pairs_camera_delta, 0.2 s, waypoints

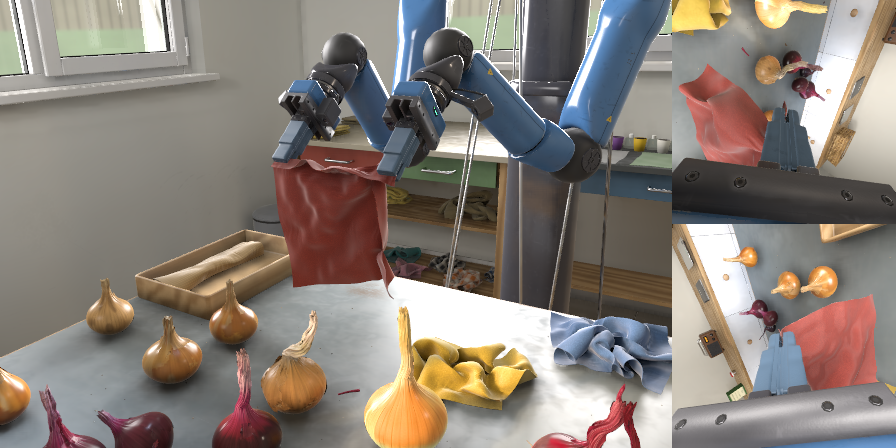R -81 -106 927, -43 83 -36, 43 54 73, 2. L 76 -76 813, -43 83 -36, -42 -54 -73, 2. Base. Camera 452, -3 -95 -31

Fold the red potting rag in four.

R: position x=-15 y=+16 z=-5 rotation rx=+2.0 ry=+0.3 rz=-1.3 grip=+1 | L: position x=-9 y=+17 z=-8 rotation rx=+2.0 ry=+0.3 rz=-1.3 grip=+1 | base forward=+0 left=+0 turn_left=+0.0
